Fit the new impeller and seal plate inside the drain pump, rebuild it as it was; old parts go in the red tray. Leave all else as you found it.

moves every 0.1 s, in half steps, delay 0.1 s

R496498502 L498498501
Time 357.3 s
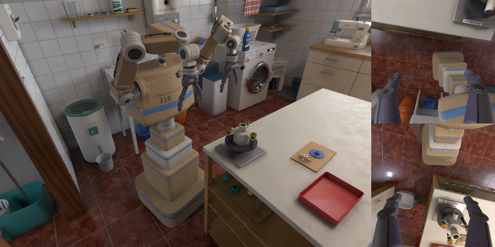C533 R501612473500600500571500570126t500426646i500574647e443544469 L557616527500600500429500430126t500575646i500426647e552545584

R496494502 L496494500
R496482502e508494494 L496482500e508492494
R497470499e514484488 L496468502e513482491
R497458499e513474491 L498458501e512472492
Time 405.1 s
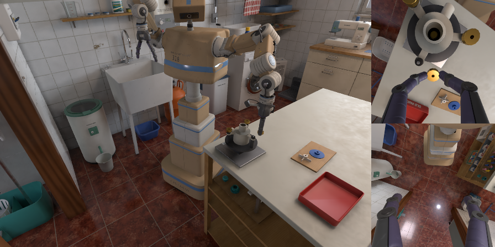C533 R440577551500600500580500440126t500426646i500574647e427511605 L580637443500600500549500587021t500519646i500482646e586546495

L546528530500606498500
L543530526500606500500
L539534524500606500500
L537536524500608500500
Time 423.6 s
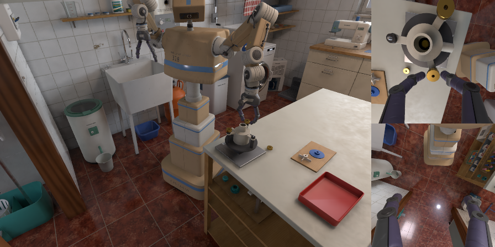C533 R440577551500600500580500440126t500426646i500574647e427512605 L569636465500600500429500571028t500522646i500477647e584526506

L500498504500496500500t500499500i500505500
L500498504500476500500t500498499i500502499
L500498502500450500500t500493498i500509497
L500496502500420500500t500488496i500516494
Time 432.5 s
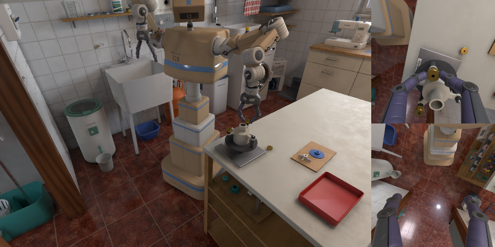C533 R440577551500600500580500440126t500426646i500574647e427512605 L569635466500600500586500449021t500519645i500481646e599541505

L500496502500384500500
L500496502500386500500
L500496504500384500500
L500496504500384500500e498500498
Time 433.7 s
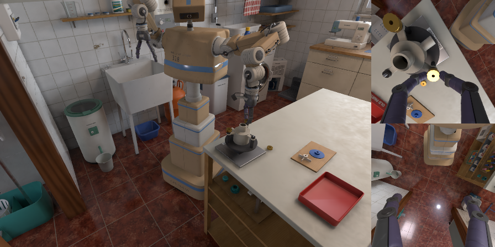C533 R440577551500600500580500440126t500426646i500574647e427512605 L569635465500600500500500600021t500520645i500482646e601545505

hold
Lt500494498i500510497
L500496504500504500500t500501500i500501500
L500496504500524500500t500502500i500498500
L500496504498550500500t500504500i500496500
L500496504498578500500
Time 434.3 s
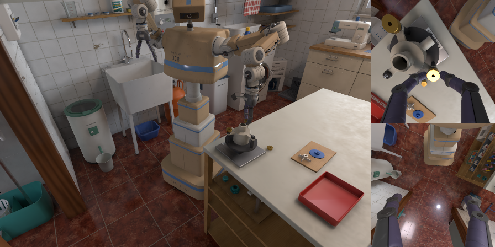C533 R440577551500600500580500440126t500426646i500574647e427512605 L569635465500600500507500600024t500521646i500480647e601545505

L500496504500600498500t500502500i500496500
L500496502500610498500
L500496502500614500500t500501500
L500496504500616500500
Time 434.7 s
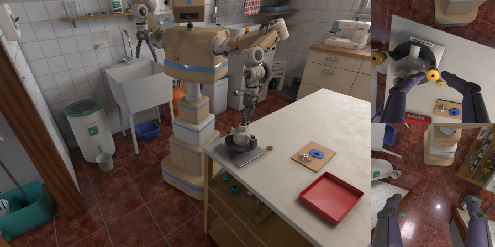C533 R440577551500600500580500440126t500426646i500574647e427512605 L569635465500600500568500573031t500524646i500476647e600542505

L500496504500616500500
L500496504500614500500
L500496504500616500500
L498496504500612500500
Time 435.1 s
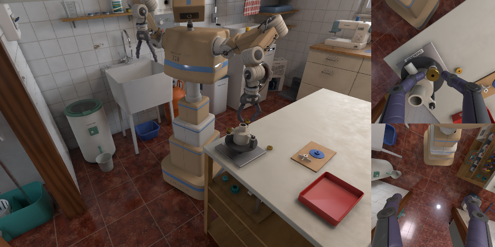C533 R440577551500600500580500440126t500426646i500574647e427512605 L569635465500600500600500496033t500525646i500475647e598538505

L500496502500616500500
L500498502498614500500
L500496504498616500500
L500496504500616500500
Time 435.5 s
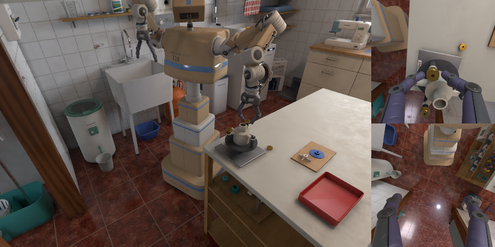C533 R440577551500600500580500440126t500426646i500574647e427512605 L569635465500600500572500431033t500525646i500475647e595535506

L500496504500614500500
L500496502498614500500
L500496504498614500500
L500496504500616500500e470480498
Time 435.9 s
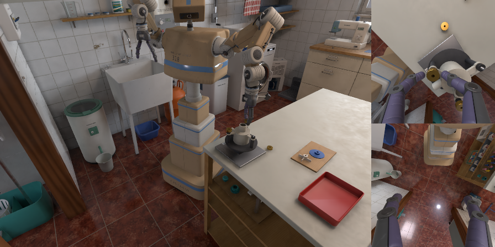C533 R440577551500600500580500440126t500426646i500574647e427512605 L569635465500600500485500401033t500525646i500475647e591531506

L500496504500614500500
L500496502498616500500e486494497
L500496504498614500500e498502498
L500496502500614500500e500506496
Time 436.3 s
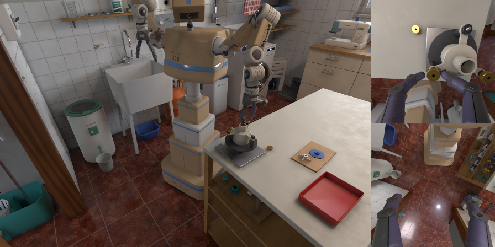C533 R440577551500600500580500440126t500426646i500574647e427512605 L569635466500600500416500445033t500525646i500475647e587527507

L500496502500614498500e496504496
L498496504500616500500e498502496
L498496504500612500500
L500496502500592500500
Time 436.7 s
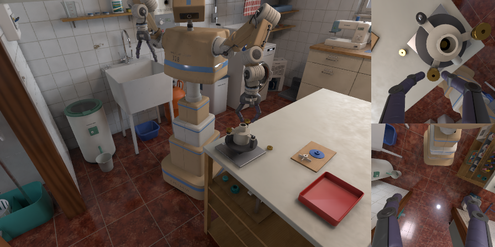C533 R440577551500600500580500440126t500426646i500574647e427512605 L569635466500600500403500526033t500525646i500475647e587528507

L500498504500566500500
L500498504498536500500
hold
hold
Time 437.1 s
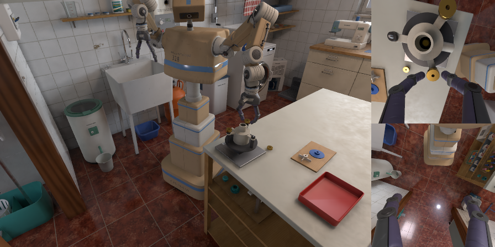C533 R440577551500600500580500440126t500426646i500574647e427512605 L569635466500600500429500570033t500525646i500475647e585526507

hold
Lt500496501i500506500
L500496502500500500500
Lt500496500
L500496504500496500500t500494500i500506500
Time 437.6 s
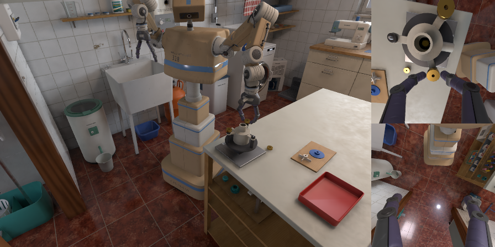C533 R440577551500600500580500440126t500426646i500574647e427512605 L569635465500600499429500571026t500522646i500479647e585526507

L500496504500476500500t500497499i500504499
L500496504500450500500t500492497i500511496
L500496502500420500500t500488495i500518492
L498496502500398500500t500486494i500520491
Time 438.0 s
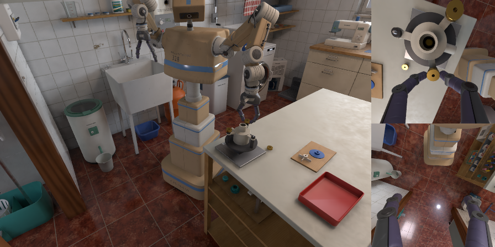C533 R440577551500600500580500440126t500426646i500574647e427512605 L569635466500600500417500556023t500521646i500481647e586527507

L498496502500386500500t500486495i500520492
L500494502500384500500
L500494502500382500500
L498494502500384500500
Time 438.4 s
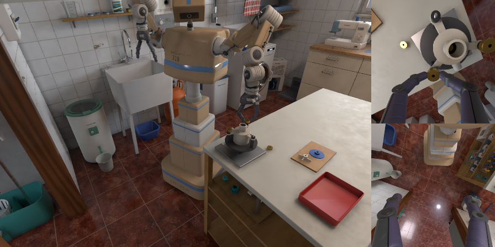C533 R440577551500600500580500440126t500426646i500574647e427511605 L569635465500600500402500480021t500520646i500482646e590530506

L498494502500382500500
L500494502500382500500
L500494504500382500500
L500494504500384498500
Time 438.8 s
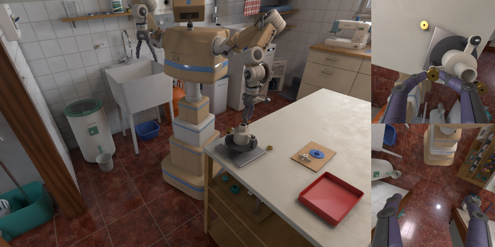C533 R440577551500600500580500440126t500426646i500574647e427512605 L569635465499600501451500413021t500519646i500481647e595534506

L500494502500382498500
L500494502500382500500
L500494504500384500500
L500494504500382500500
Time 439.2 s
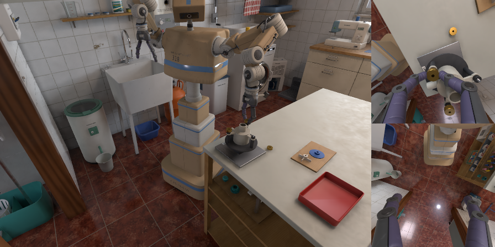C533 R440577551500600500580500440126t500426646i500574647e427512605 L569635465500600500534500406021t500519646i500481647e598538505

L500494502500384500500
L500494502500384500500
L500494504500380500500
L500494504500380500500
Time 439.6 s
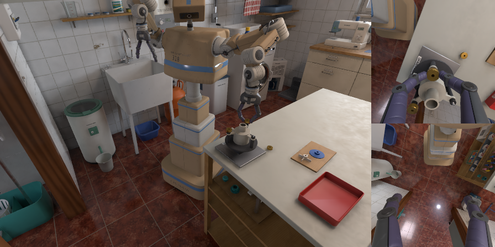C533 R440577551500600500580500440126t500426646i500574647e427511605 L569635465499600500593501464021t500519646i500481647e600542505

L500494504500382500500
L500494502500384500500e494500496
L500494502500382500500
L498494504500382500500
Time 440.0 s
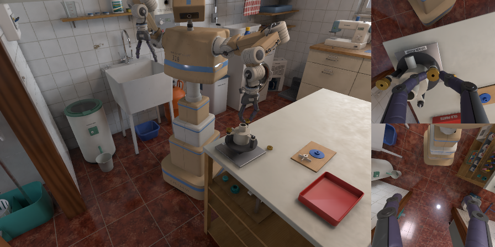C533 R440577551500600500580500440126t500426646i500574647e427512605 L569635465500600500588500548021t500519646i500481647e601545505

L500496504502382500500e494496496
L500496504502386500500
L500496504500408500500
L500496504500432500500
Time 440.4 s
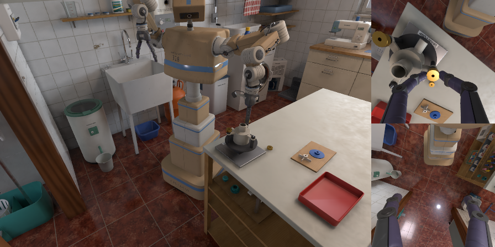C533 R440577551500600500580500440126t500426646i500574647e427511605 L569634465500600501522500598021t500519646i500481647e601545505

L500492504500464500500
L498488504
L498482504
L500478504e492480504
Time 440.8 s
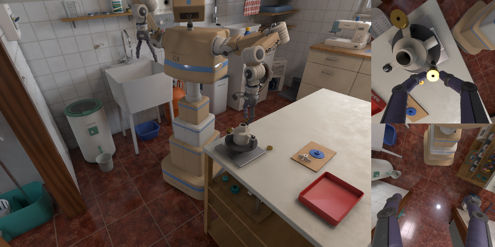C533 R440577551500600500580500440126t500426646i500574647e427512605 L569634465500600500490500599021t500519646i500481647e602545505

L500478504e490476504
L500478504e490478504
hold
hold
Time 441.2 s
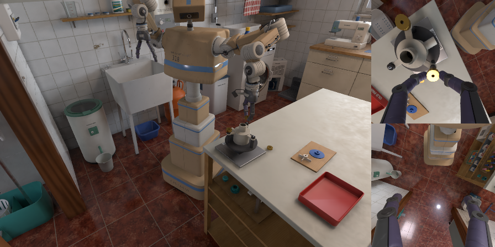C533 R440577551500600500580500440126t500426646i500574647e427512605 L569630465500600500490500600021t500519646i500481647e601541506

hold
L520506505500522500500
L540516508500548500500
L557524509498574500500
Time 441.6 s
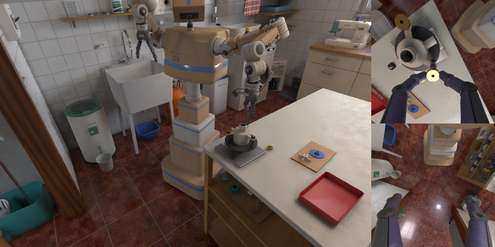C533 R440577551500600500580500440126t500426646i500574647e427512605 L571630466500600500497500600021t500519646i500481647e602542507

L565528509498596500500
L561534509500606500500
L553538509500608498500e510504507
L541544510498606498500t500488495i500521491e502502502
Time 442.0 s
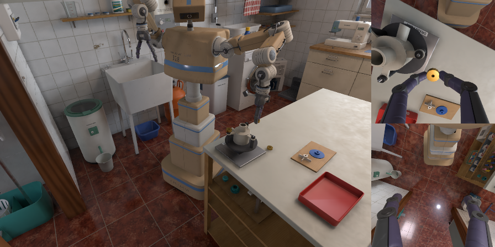C533 R440577551500600500580500440126t500426646i500574647e427512605 L583637467499600500558500582021t500519646i500481647e608546510

L534548508498608500500
L528554507498608500500
L522556505498608498500
L514564505500608498500
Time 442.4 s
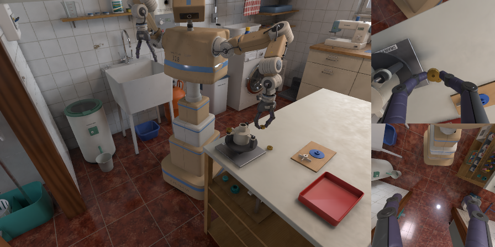C533 R440577551500600500580500440126t500426646i500574647e427512605 L591648468499600500599501517021t500519646i500482646e609547510

L508568504500602500500
L506564504498582500500
L504554504498558500500
L502536504498532500500
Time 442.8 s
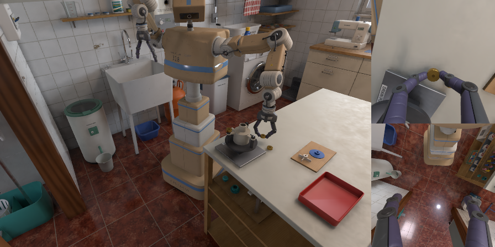C533 R440577551500600500580500440126t500426646i500574647e427512605 L594663468500600501586501448021t500519646i500482646e607554506

L500520504
L498506504
hold
L500498504
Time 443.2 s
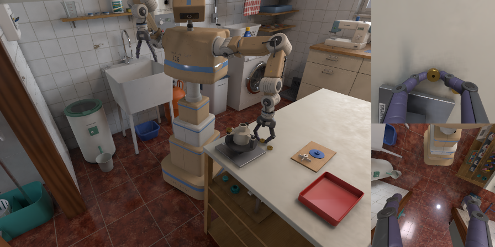C533 R440577551500600500580500440126t500426646i500574647e427512605 L594669468500600500577500437021t500519646i500482646e607558504

hold
Lt500490497i500515495
Lt500497499i500505498
L500498504500500500500t500501500i500499500
Lt500503500i500497500
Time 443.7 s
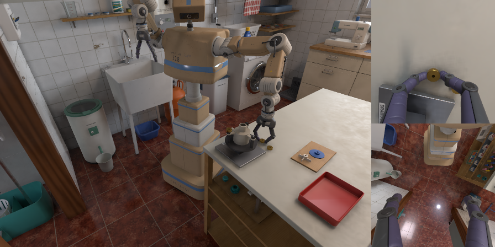C533 R440577551500600500580500440126t500426646i500574647e427512605 L594669468500600500577500437022t500520646i500481646e607558504

L500494504t500505500i500495500
L500476504500502500500t500509500i500491500e494478500
L500452504500510500500t500507500e492458504
L496422502500540500500t500503500i500495500e489436511
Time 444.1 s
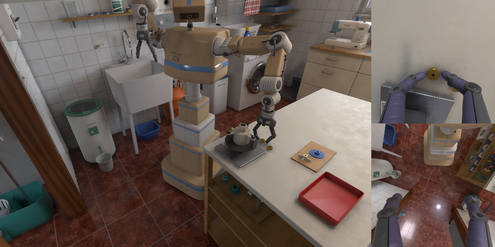C533 R440577551500600500580500440126t500426646i500574647e427512605 L594668468500600500577500436032t500525646i500477646e606557505

L492402500500572500500e479418515
L488396501500590500500
L484402497500598500500
L476412493500600500500
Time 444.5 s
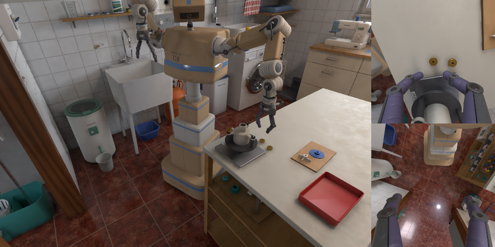C533 R440577551500600500580500440126t500426646i500574647e427512605 L592647467500600500533500406040t500529646i500472646e602540508

L467422490500600500500
L457430486500604500500
L449440485502604500500e452466496
L443454483500600500500e467488490
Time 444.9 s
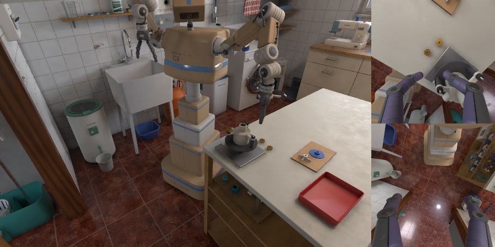C533 R440577551500600500580500440126t500426646i500574647e427512604 L585633465500600500468499405040t500529646i500472646e593527511

L437464479500598500500e475502483
L431474475500600500500e471512475
L425484476500602500500e462516468
L421492474500602502500e460520464
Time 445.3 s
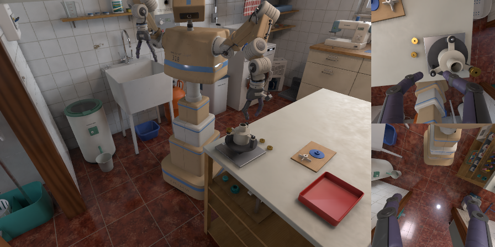C533 R440577551500600500580500440126t500426646i500574647e427512605 L570625459500600500409500460040t500529646i500472646e586526508

L416496472500600502500e452524462
L414502470498596500500e444528461
L414508470498592500500e440532461
L435514479500568502500e450528470
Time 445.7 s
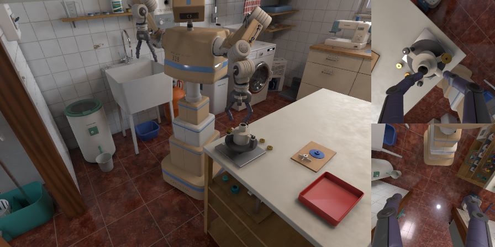C533 R440577551500600500580500440126t500426646i500574647e427512605 L554625453501600500403500523040t500529646i500472646e576530501

L457520488500544502500
L482510495498520502500
hold
L500496504
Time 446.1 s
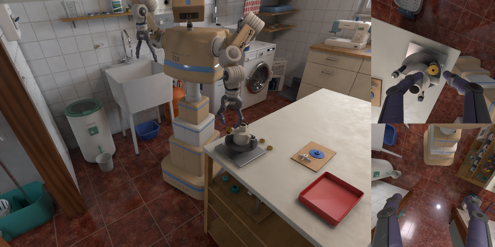C533 R440577551500600500580500440126t500426646i500574647e427512605 L544629449500600500417500556040t500529646i500472646e568534496

L500498504500500500500
hold
hold
L500508504
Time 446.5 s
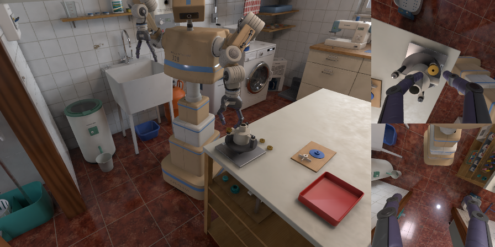C533 R440577551500600500580500440126t500426646i500574647e427512605 L544629449500600501417500556040t500529646i500472646e568534496

L500520504t500496499i500506499
L500522504t500498500i500502500
L500520504498500500500t500496499i500507499
L500516504t500501501i500499501
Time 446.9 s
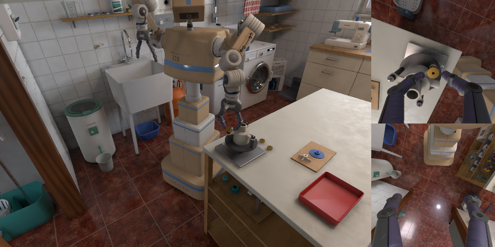C533 R440577551500600500580500440126t500426646i500574647e427512605 L544634449500600500417500556035t500526645i500475646e568536495

L500510504t500501501
hold
L500500504i500499500
hold
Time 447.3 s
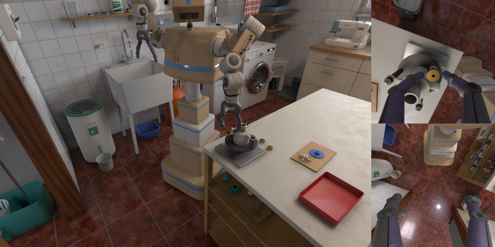C533 R440577551500600500580500440126t500426646i500574647e427512605 L544636449500600500417500556036t500527646i500474647e568537494

hold
Lt500494500i500505500
hold
Lt500494500i500505500
L500496502500496500500t500494500i500505500
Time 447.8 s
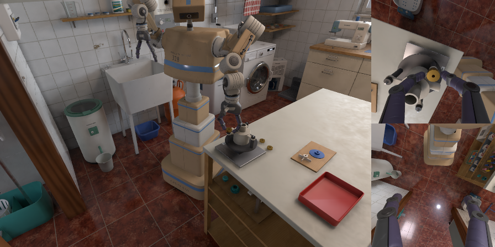C533 R440577551500600500580500440126t500426646i500574647e427512605 L544636449500600500417500556029t500523646i500477647e568537494

L498496502500476500500t500497500i500505500
L500496502500450500500t500500499i500505500
L500496504500418500500t500495498i500505498
L500496504500394500500t500489496i500512495
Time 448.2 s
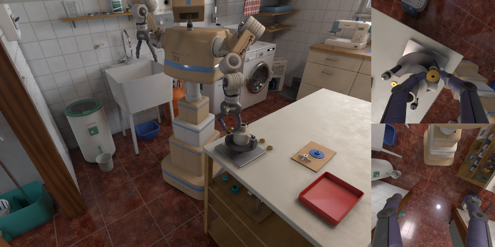C533 R440577551500600500580500440126t500426646i500574647e427512605 L544636449500600500408500540023t500521647i500480647e569538494

L498496504500384500500t500484494i500518492
L500496504500382500500i500519492e509526490
L500494504500380500500t500486495
L500494504500382500500i500520492
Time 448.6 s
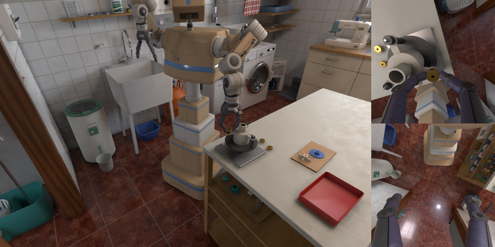C533 R440577551500600500580500440126t500426646i500574647e427511605 L544636449500600500408500460021t500519646i500481646e572542493

L500494504500384500500i500519492
L498494504500382500500
L498496504500378500500
L498496504500380500500
